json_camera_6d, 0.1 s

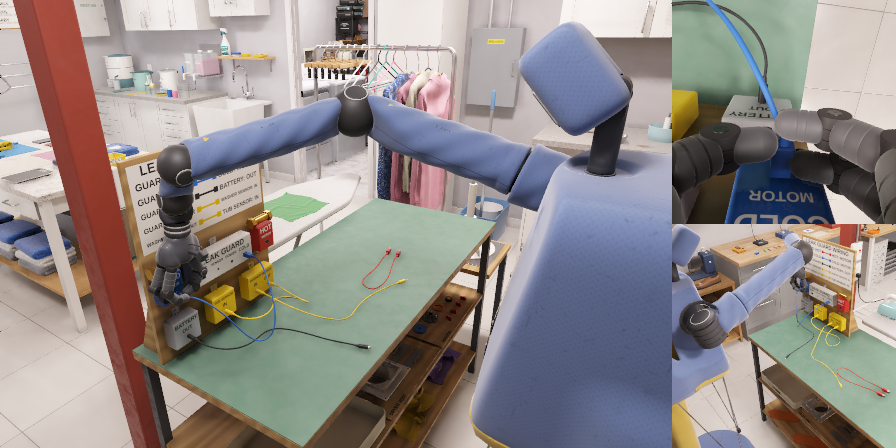R -382 184 1168, -7 92 39, -51 30 -80, 2, tips 0 -16 159, 15 3 159, -15 15 161. Base. Camera 843, -2 -91 -40
{"arm": {"position": [-0.382, 0.184, 1.168], "rotation": [0.856, 0.260, -0.448, -0.512, 0.302, -0.804], "gripper": 0.002, "thumb": [0.000, -0.016, 0.159], "index": [0.015, 0.003, 0.159], "middle": [-0.015, 0.015, 0.161]}, "base": [0.000, 0.000, 0.000]}

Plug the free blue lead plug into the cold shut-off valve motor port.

{"arm": {"position": [-0.383, 0.185, 1.168], "rotation": [0.855, 0.256, -0.450, -0.513, 0.301, -0.804], "gripper": 0.000, "thumb": [0.000, -0.016, 0.157], "index": [0.015, 0.013, 0.158], "middle": [-0.015, 0.016, 0.158]}, "base": [0.000, 0.000, 0.000]}
